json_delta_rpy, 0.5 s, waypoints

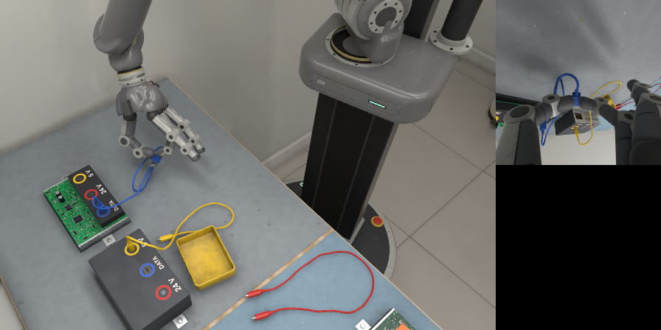R 403 -315 929, 26 44 -86, -41 86 31, 6, tips 0 -19 159, 30 95 176, 0 11 162, -30 107 171. Camera 848 218 1701, -54 -34 -77, -54 84 1

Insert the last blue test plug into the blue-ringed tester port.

{"arm": {"position": {"x": 39.3, "y": 16.9, "z": 35.7}, "rotation": {"roll": 3.2, "pitch": 11.4, "yaw": -37.1}, "grip": 0.00, "thumb": {"thumb_x": 0.0, "thumb_y": 24.9, "thumb_z": -17.1}, "index": {"index_x": 0.0, "index_y": -0.2, "index_z": 0.1}, "middle": {"middle_x": 0.0, "middle_y": -36.0, "middle_z": -30.0}, "ring": {"ring_x": 0.0, "ring_y": -2.8, "ring_z": 1.7}}}
